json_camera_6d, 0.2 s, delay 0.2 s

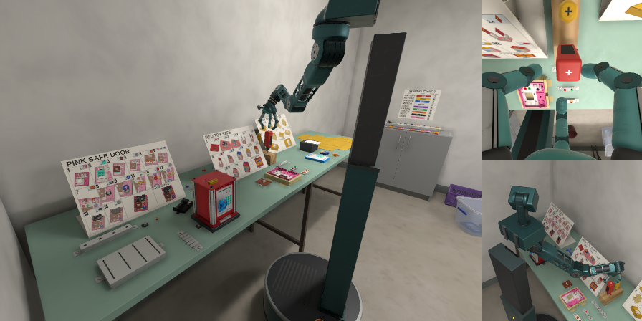R 186 -224 1466, -2 94 35, 96 -8 27, 60, tips 0 -39 152, 33 19 152, -33 19 152. Base. Camera 559, 1 -94 -35
{"arm": {"position": [0.186, -0.224, 1.466], "rotation": [-0.279, -0.344, 0.897, 0.960, -0.083, 0.267], "gripper": 0.060, "thumb": [0.000, -0.039, 0.152], "index": [0.033, 0.019, 0.152], "middle": [-0.033, 0.019, 0.152]}, "base": [0.000, 0.000, 0.000]}

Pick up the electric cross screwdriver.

{"arm": {"position": [0.192, -0.228, 1.477], "rotation": [-0.283, -0.340, 0.897, 0.959, -0.090, 0.269], "gripper": 0.061, "thumb": [0.000, -0.039, 0.152], "index": [0.034, 0.020, 0.152], "middle": [-0.034, 0.020, 0.152]}, "base": [0.000, 0.000, 0.000]}
